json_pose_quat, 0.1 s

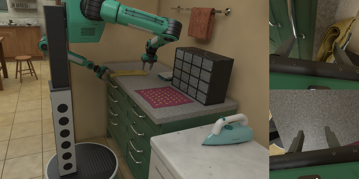R 518 -15 1039, 1 34 -94, 99 -13 -4, 51. L 336 303 883, 82 -17 -55, 53 -12 84, 90. Base. Camera -233 -1357 1485, 41 83 -38, 91 -42 5
{"right": {"position": [0.518, -0.015, 1.039], "rotation": [0.128, -0.744, -0.645, -0.118], "gripper": 0.051}, "left": {"position": [0.336, 0.303, 0.883], "rotation": [0.367, 0.685, 0.552, 0.303], "gripper": 0.090}, "base": [0.000, 0.000, 0.000]}

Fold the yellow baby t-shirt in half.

{"left": {"position": [0.331, 0.305, 0.882], "rotation": [0.374, 0.681, 0.550, 0.307]}}
